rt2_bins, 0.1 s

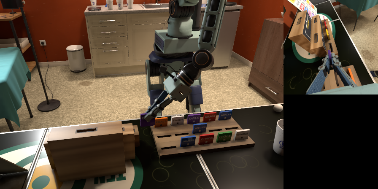R 504 -276 132, -2 -68 -73, -100 3 0, 8. Base. Camera 1135 -416 596, -85 15 -50, 18 98 -2

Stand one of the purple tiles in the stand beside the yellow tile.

0 126 113 133 128 128 128 255 128 128 128
